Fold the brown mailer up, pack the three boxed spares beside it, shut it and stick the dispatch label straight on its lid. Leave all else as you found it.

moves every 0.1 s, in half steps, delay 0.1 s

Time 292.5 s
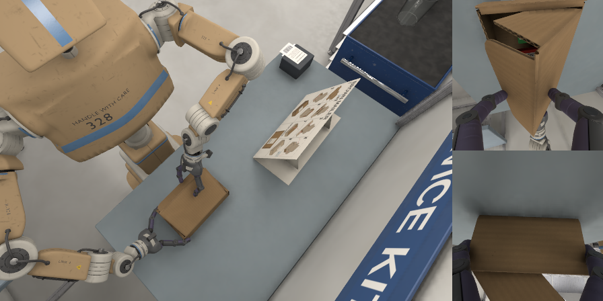C569 R446748272555561557428500569126t500414639i500586639e366664247 L464722302481586453571479433061t500539646i500461646e511633368

L507526499496500496500i500501501
hold
L501506501
L501502501
Lt500497499i500505499
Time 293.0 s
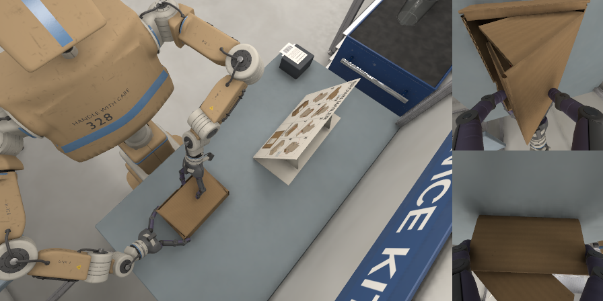C569 R446748272555561557428500569126t500414639i500586639e366664247 L465726301483585451570476433063t500539646i500460647e511636368

L501502501t500494499i500510498
L499510504497500497500i500509499
L496520507494500494500t500494500i500508499
L492524511494500492500
L490524513494500492500t500496500i500504500
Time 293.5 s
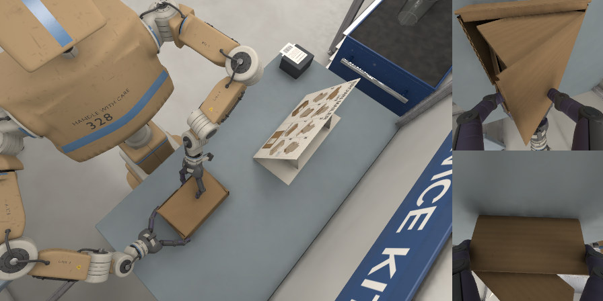C569 R446748272555561557428500569126t500414639i500586639e366664247 L464729301486584448570471434057t500536645i500463646e511639367

L492522511t500498500i500502500
L492518511501500501500t500499500i500501500
L485514519506500506500t500499500i500501500
L478512526509500508500t500499500i500501500
L469510531514500514500i500501500
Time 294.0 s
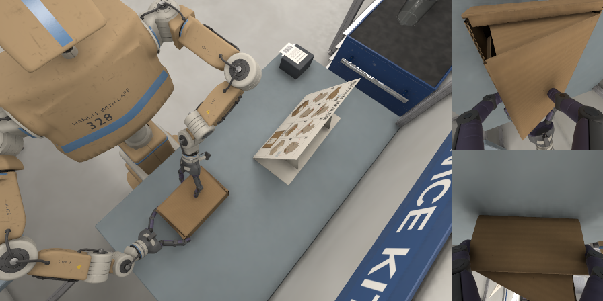C569 R446748272555561557428500569126t500414639i500586639e366664247 L462733304488584447569469435061t500540646i500462647e510642366

R500496503t500509505i500483508 L466508534519500521500t500491500i500503500e501502501
Rt500503502i500495503 L471508530520500522500t500497500i500498500e501500501
R500496500t500499499i500501499 L479510521520500522500t500498500
R499494499t500497498i500503498 L485512516520500520500
R496494499t500495496i500504497 L492510511516500515500
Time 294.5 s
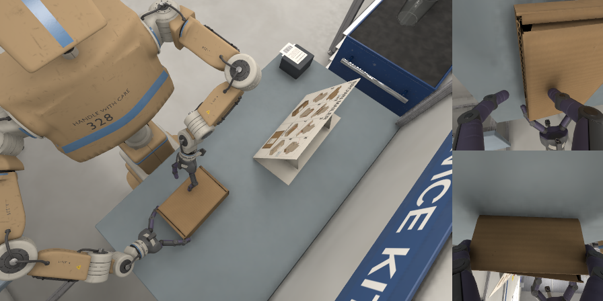C569 R446748272555561557428500569126t500413638i500588638e366664247 L454736311473588461573492432061t500540646i500462646e511644367

R494492497t500485487i500515490 L496506507510502510500t500497500
R491486494t500487489 L499498504
R481468485t500491492i500510493 L499478504
R469450472i500504498 L501452507t500496500
R461438465 L512430528t500499500
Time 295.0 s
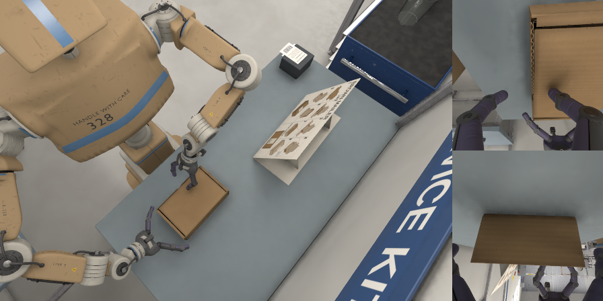C569 R443743269555561557428500569126t500399626i500600630e361660244 L454734312468588466572500431060t500538646i500462646e512641368

R463442469i500501499 L522426549t500501500
R477462483 L519450541
L507480518
L500496503500500500500
L500498500
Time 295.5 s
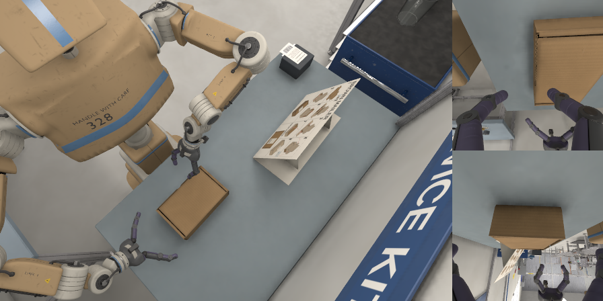C569 R437734263555561557428501569126t500399626i500601629e355654243 L457722319468588466572500431060t500538646i500462646e516633375

hold
hold
hold
R503460517487498513500t500512510i500487508e510454493 L534500522482514499500t500488500i500512500e530510555
R506424531476498524500 L568504542463526495500e556528617
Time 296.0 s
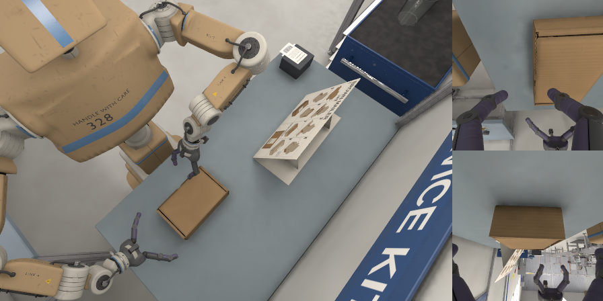C569 R437732264553565555428500569126t500401628i500599631e356651242 L459723320467587463570496429057t500537646i500463647e518634379

R510408541469498529500t500512510i500487508 L587506554455530492500t500488500i500512500e555538649
R506412542471496527500t500512509i500490507 L584508551455528492500t500496499i500506499e536550655
R502412535473496524500t500511508i500488508 L580508547455528489500t500486496i500520494e516554653
R502418530482498519500t500512507i500488507 L578508546453528485500t500496499i500506499e499540636
R500448520489498511500t500511505i500487506 L581510549453526482500t500487496i500518494e486536623
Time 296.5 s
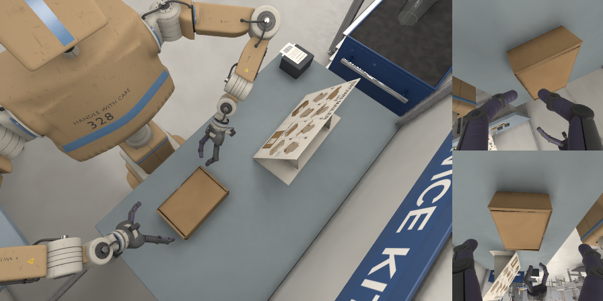C569 R438712272537584539427501568126t500419642i500582642e359632242 L479724331462572442550463421022t500520644i500481644e527643411

R497482509t500509503i500488504 L580508547453522482500t500506502i500493503
Rt500506501i500491502 L580508544452520481500i500492503
Rt500504500i500486501 L578508543452518478500t500508503
Rt500504500i500488500 L580508544453516476500
Rt500510500i500489500 L581508546453514476500
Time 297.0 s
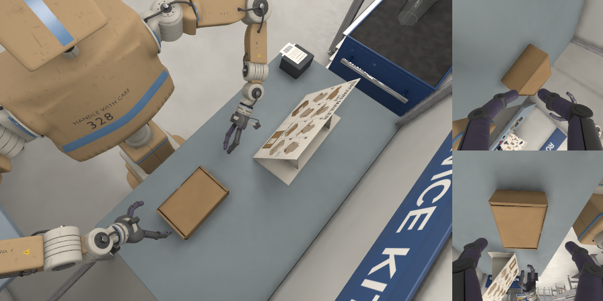C569 R438708273534587537426500567117t500431646i500564647e362627243 L501726342459550423526426438030t500524646i500478647e522650436

Rt500510500i500489500 L580508544456512476500
Rt500509500i500489500 L575508543462508479500
Rt500507500i500489500 L575506543476504488500
Rt500507500i500489500 L568504539
Rt500507500i500488500 L543502522
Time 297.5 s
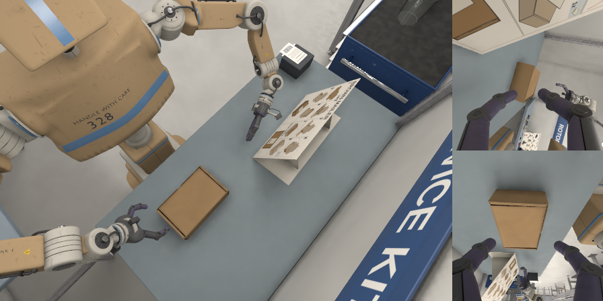C569 R439708274534587537426500567087t500444646i500547647e362627243 L523728354459531414508407463031t500524646i500477647e519658439

Rt500508500i500488500 L514500505500500500500
Rt500509500i500488500
Rt500509500i500488500
Rt500509500i500488500 L496496499
Rt500509500i500487500
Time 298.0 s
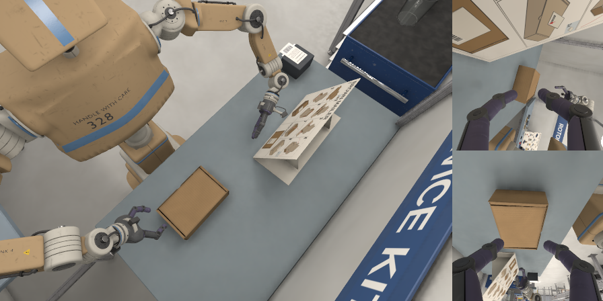C569 R439708274534587537426500567054t500458646i500529647e362627243 L527729356459531414508407463031t500524646i500477647e519661438

Rt500511500i500487500 L496496499
R496496499t500512500i500489500 L493494496
Rt500512500i500494500
Rt500513500i500496500
Rt500513500
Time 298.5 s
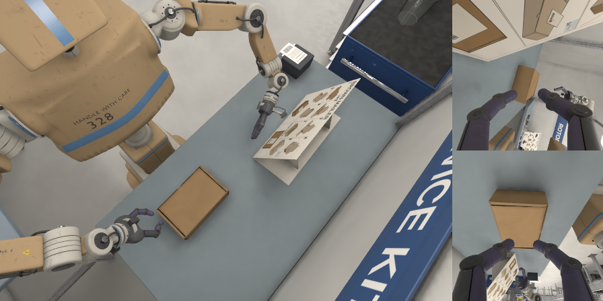C569 R438707273533587537426500567024t500475646i500516647e362627243 L527729355459531414508407463031t500524646i500477647e519660438

Rt500503499i500495498
Rt500505500i500500499 B500500501
Rt500503500 B501502507
Ri500502501 B501508520
B501515536
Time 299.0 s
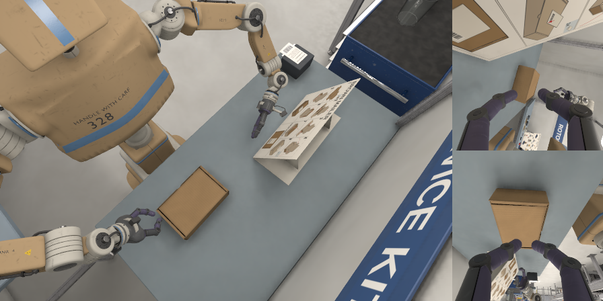C569 R440708274533587537425500566014t500484646i500514646e363627243 L527728357461531413508407463031t500524646i500477647e519660439

R501498507 B502520549
B503524559
B502528568
B502530571
B502530572
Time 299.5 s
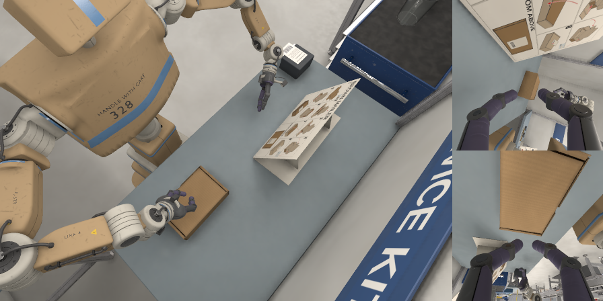C569 R471708296523587544412500547013t500485646i500515647e405627247 L536729397482531407517407466031t500524646i500477647e508660475

B502528569
B502525562
B502521551
B502516537
B501509521
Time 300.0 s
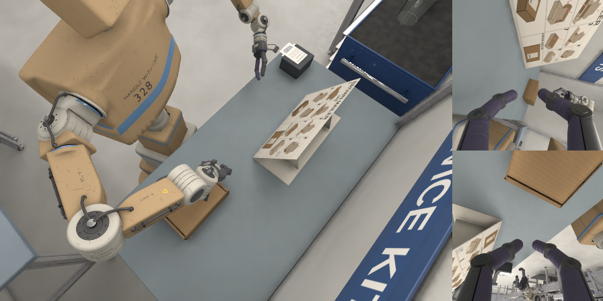C569 R492708319514587547404500529013t500485646i500515647e434627257 L536729431501531405523407470031t500524646i500477647e495660500

B502505509
B505511506
B511523510
B516536516
B520545522
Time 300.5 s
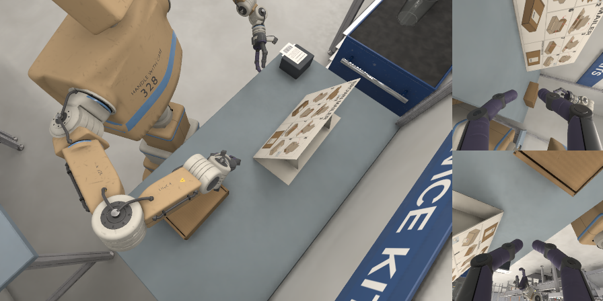C569 R503708330512587549403500524013t500485646i500515647e451627269 L541728445506531405524407471031t500524646i500477647e495661514

B523552525
R496496501500500500500 B525555527
B525554527
B523550525
B519542520
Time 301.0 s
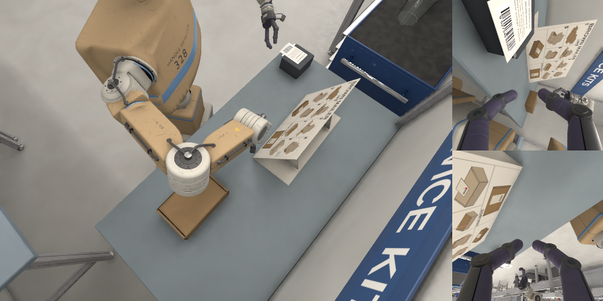C569 R529708363507587549401500514013t500485646i500515647e482627295 L556729481515531406527407474031t500524646i500477647e503660544

B515532516
B509520510
hold
hold
hold
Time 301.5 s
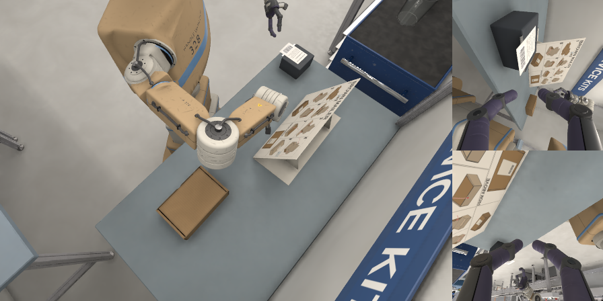C569 R536708373506587549401500511013t500485646i500515647e492627304 L559729492518531406528407475031t500524646i500477647e504660555

hold
hold
hold
hold
hold
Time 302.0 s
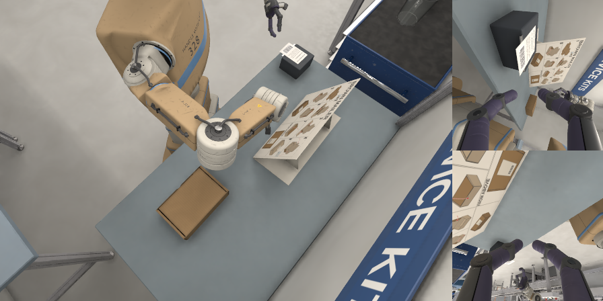C569 R536708374505587549401500511013t500485646i500515647e492627304 L559729492518531406528407475031t500524646i500477647e505660554

hold
hold
L504498485500502500500
L508498474500504500500
L505496481
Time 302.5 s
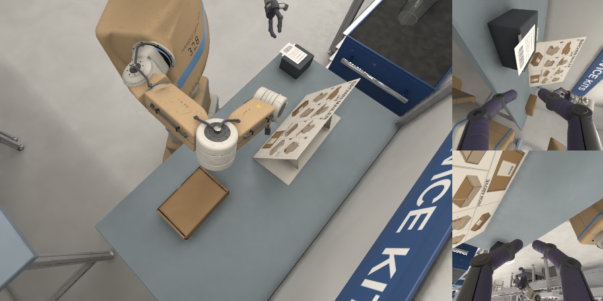C569 R536708374506587549401500511013t500485646i500515647e492627304 L560729489516530406528407475031t500524646i500477647e506661553

L499496492
hold
hold
hold
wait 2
L498498500
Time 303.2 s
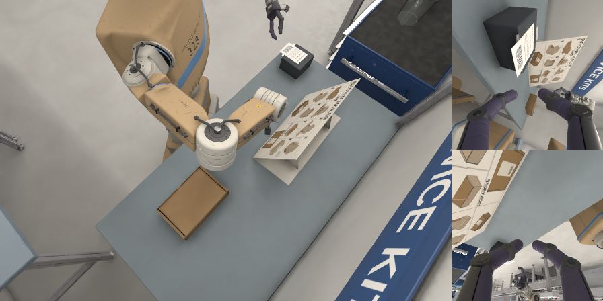C569 R536708374506587549401500511013t500485646i500515647e492627304 L560729488516531406528407474031t500524646i500477647e506661553

hold
hold
hold
L508530486
L518558475
L525554467
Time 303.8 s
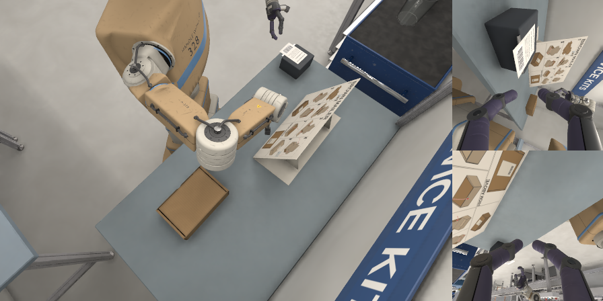C569 R536708374506587549401500511013t500485646i500515647e492627304 L562733487516531406528407474031t500524646i500477647e509667548

L529532467502500498500t500495500i500505500
L529514469
L527502471t500495500i500505500
L522496476t500495500i500505500
L515496483t500498499i500504499
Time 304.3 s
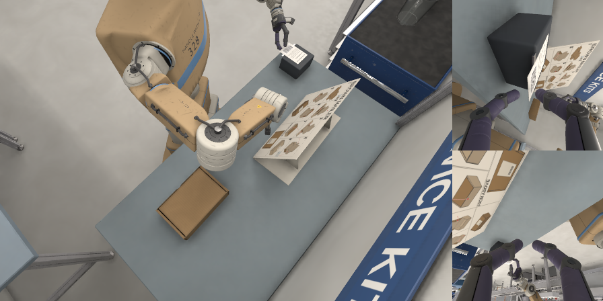C569 R536708374506587549401500511013t500485646i500515647e492627304 L570740479515531406527407474021t500519646i500481647e514674539

L507496491t500492497i500512496
Lt500497499i500505498
Lt500492497i500512495
Lt500500502i500500502
Lt500499502
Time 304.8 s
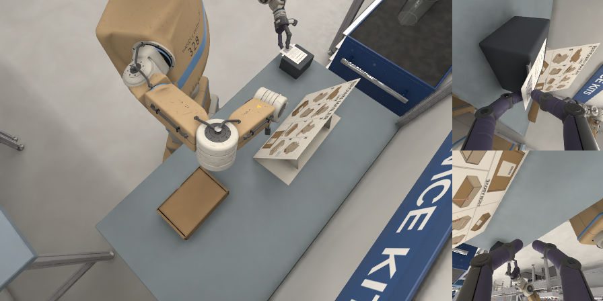C569 R536708374506587549401500511013t500485646i500515647e492627304 L571740478516531406527407474002t500511644i500492643e514675538

Li500498503
Lt500497501i500502502
Lt500495500
Lt500495500i500504500
Lt500499499
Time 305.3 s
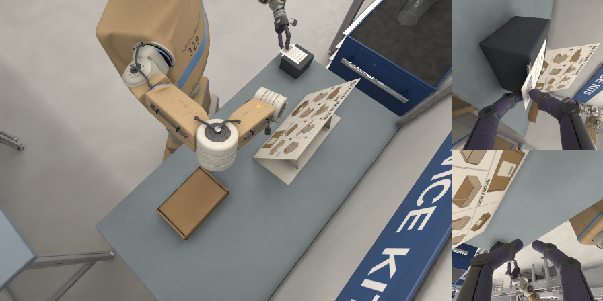C569 R536708374506587549401500511013t500485646i500515647e492627304 L572740478516531406527407474000t500509646i500492647e514674538

Lt500494497i500511495
Lt500491495i500515492
Lt500492496i500511494
Li500510495
L494496501t500492497
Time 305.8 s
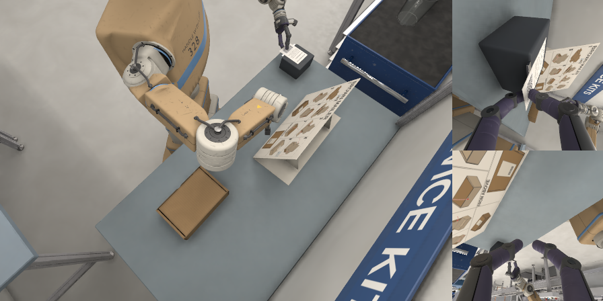C569 R536708374506587549401500511013t500485646i500515647e492627304 L572740478516531406527407474000t500508645i500495646e514675538

L492496503i500511495
L491496506t500490496i500512494
L487494508t500489495i500515493
L484494511t500487493i500517491
L480492516t500485492i500519489
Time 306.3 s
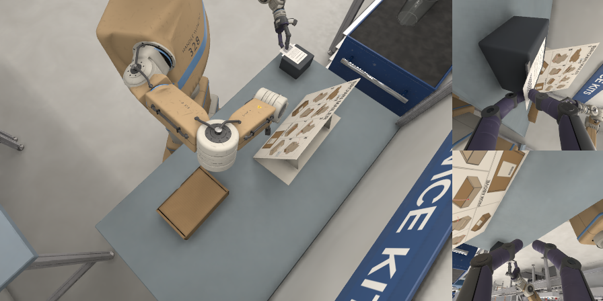C569 R536708373505587549401500511013t500485646i500515647e492627304 L571739478516531406527407474000t500508646i500495646e513673540

L479490518t500484492i500520489
L475488522t500484492i500520489
L466480528i500521489
L457468536i500521488
L456456538i500523486
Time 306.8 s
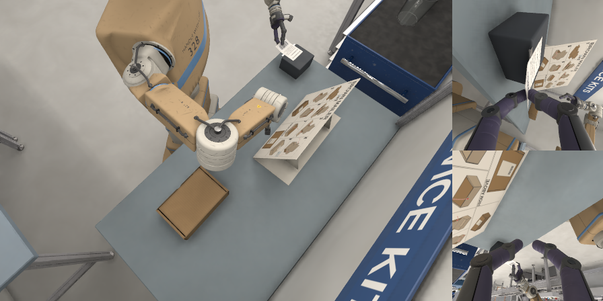C569 R536708373505587549401500511013t500485646i500515647e492627304 L564737484516531406527407474000t500506645i500495646e509667548

L468440528t500485492
L478432516
L485434509
L490456504
hold
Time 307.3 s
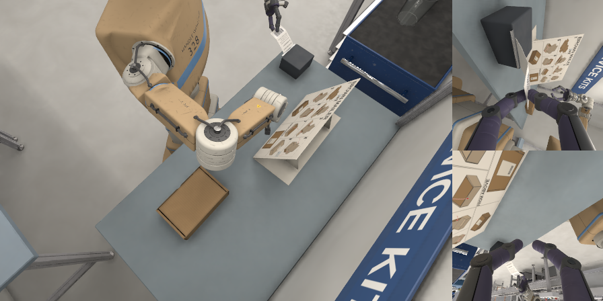C569 R536708374505587549401500511013t500485646i500515647e492627304 L558722491516531406527407474000t500506645i500495646e503654557

hold
hold
hold
B498497499
B494491498
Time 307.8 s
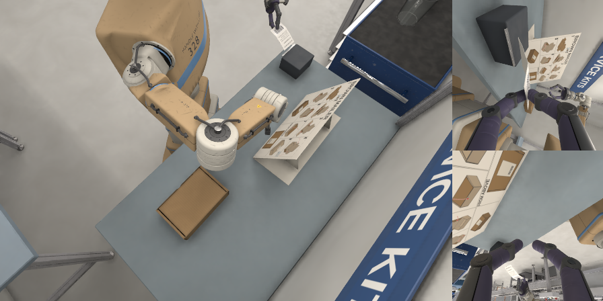C569 R536708374505587549401500511013t500485646i500515647e492627304 L558721491516531406527407474000t500506645i500495646e503654557

L495494495500500500500 B490485497
B486480495
B481473493
L496496499 B477468492
B474463492
